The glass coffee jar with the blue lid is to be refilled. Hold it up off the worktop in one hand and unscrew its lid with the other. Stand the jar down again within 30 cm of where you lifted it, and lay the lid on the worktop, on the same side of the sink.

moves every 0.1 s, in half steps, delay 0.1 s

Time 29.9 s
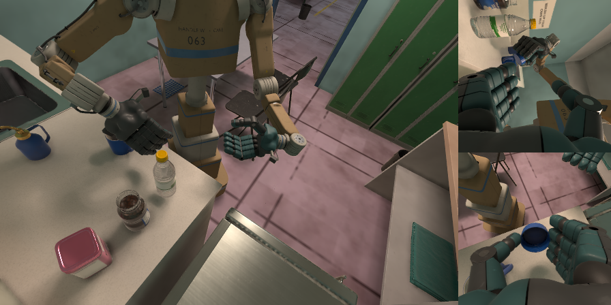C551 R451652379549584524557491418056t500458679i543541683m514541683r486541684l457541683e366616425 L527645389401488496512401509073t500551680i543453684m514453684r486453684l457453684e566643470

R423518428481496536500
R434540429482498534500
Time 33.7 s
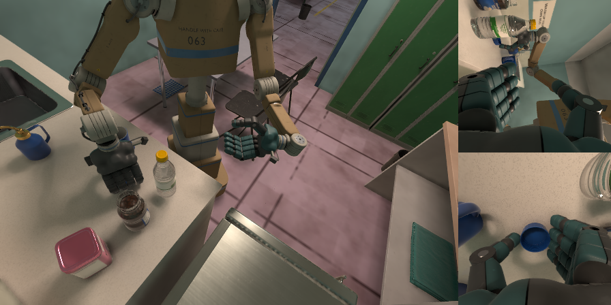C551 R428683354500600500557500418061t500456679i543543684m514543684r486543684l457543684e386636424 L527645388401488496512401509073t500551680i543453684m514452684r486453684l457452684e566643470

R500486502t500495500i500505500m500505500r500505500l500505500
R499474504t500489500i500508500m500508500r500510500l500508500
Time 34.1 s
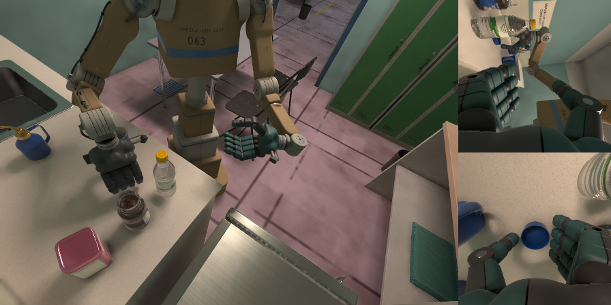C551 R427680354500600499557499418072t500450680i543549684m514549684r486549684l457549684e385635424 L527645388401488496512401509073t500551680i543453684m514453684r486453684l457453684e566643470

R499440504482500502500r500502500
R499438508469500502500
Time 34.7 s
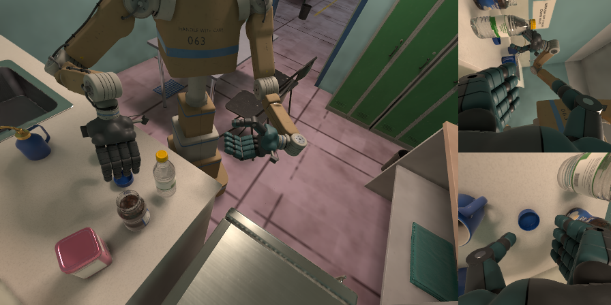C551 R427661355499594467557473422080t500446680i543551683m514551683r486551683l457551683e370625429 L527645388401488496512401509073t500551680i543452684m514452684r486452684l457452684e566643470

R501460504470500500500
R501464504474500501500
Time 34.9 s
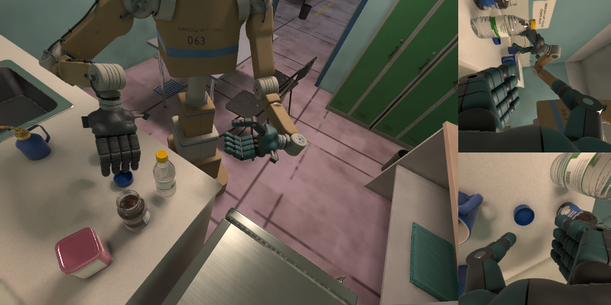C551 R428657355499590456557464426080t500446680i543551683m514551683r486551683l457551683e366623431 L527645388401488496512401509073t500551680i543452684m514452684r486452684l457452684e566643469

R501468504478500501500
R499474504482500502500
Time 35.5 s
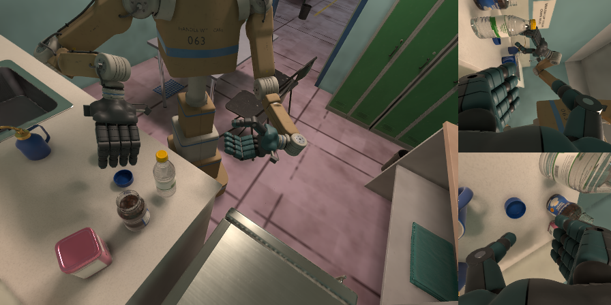C551 R428651355499582443557453432080t500446680i543551683m514551683r486551683l457551683e361619436 L527645388401488496512401509073t500551680i543452684m514452684r486452684l457452684e566643469

hold
hold
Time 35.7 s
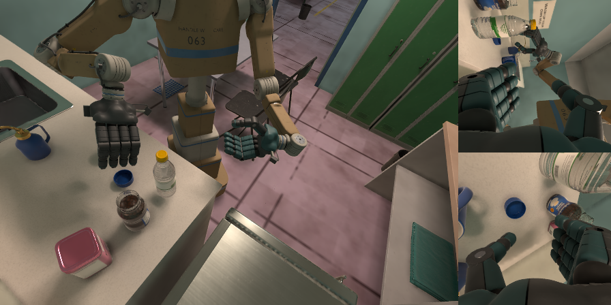C551 R428651355499582443557454432080t500446680i543551683m514551683r486551683l457551683e361620436 L527645388401488496512401509073t500551680i543452684m514452684r486452684l457452684e566643469

hold
hold
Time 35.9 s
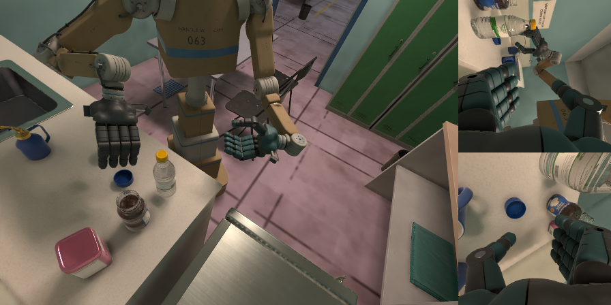C551 R428651355499582443557454432080t500446680i543551683m514551683r486551683l457551683e361619436 L527645388401488496512401509073t500551680i543452684m514452684r486452684l457452684e566643469

hold
hold
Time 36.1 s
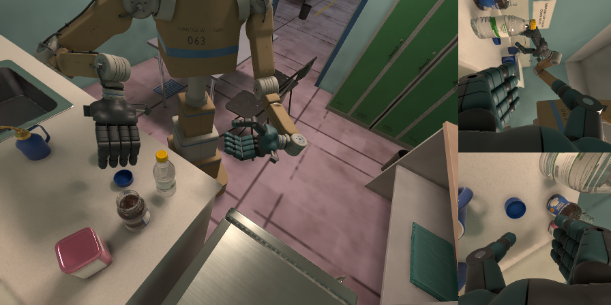C551 R428651355499582443557454432080t500446680i543551683m514551683r486551683l457551683e361619436 L527645388401488496512401509073t500551680i543452684m514452684r486452684l457452684e566643469

hold
hold
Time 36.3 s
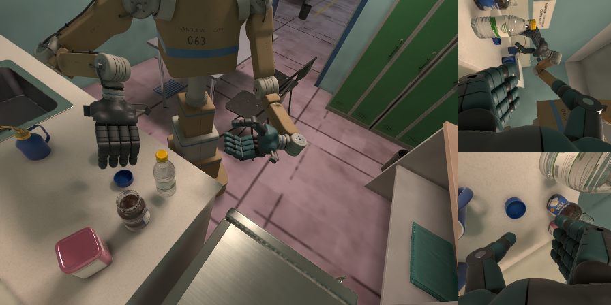C551 R428651355499582443557454432080t500446680i543551683m514551683r486551683l457551683e361619436 L527645388401488496512401509073t500551680i543452684m514452684r486452684l457452684e566643469

done
